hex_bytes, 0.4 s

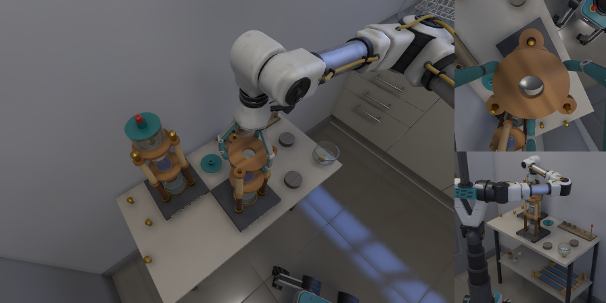R 39 518 339, -1 100 -1, -41 -1 -91, 108, tips 0 -59 199, 53 31 199, -53 32 199. Base. Camera 835, -3 83 56, 100 4 0

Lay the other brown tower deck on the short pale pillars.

8017FE7DE80080080058C8006E68089608DA81869E8D9818800800800
